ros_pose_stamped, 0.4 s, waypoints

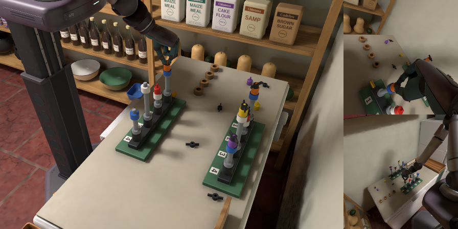R 438 74 217, 3 2 -100, 84 54 4, 0, tips 15 36 124, 17 53 125, 6 44 66, -10 41 59, -22 41 53. Base. Camera 870 -681 739, -36 66 -66, 88 48 0
pose: {position: {x: 0.4384, y: 0.0735, z: 0.2169}, orientation: {x: 0.477, y: 0.879, z: 0.015, w: 0.011}}
gripper: {position: 0.0000}
thumb: {thumb_x: 0.0150, thumb_y: 0.0360, thumb_z: 0.1240}
index: {index_x: 0.0166, index_y: 0.0528, index_z: 0.1250}
middle: {middle_x: 0.0064, middle_y: 0.0440, middle_z: 0.0662}
ring: {ring_x: -0.0100, ring_y: 0.0413, ring_z: 0.0588}
little: {little_x: -0.0217, little_y: 0.0407, little_z: 0.0534}
base: {forward: 0.0000, left: 0.0000, turn_left: 0.000}

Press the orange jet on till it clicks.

pose: {position: {x: 0.4378, y: 0.0726, z: 0.2148}, orientation: {x: 0.478, y: 0.878, z: 0.011, w: 0.007}}
gripper: {position: 0.0004}
thumb: {thumb_x: 0.0164, thumb_y: 0.0428, thumb_z: 0.1221}
index: {index_x: 0.0170, index_y: 0.0473, index_z: 0.1233}
middle: {middle_x: 0.0063, middle_y: 0.0439, middle_z: 0.0656}
ring: {ring_x: -0.0101, ring_y: 0.0417, ring_z: 0.0578}
little: {little_x: -0.0211, little_y: 0.0408, little_z: 0.0536}
base: {forward: -0.0001, left: 0.0000, turn_left: 0.000}
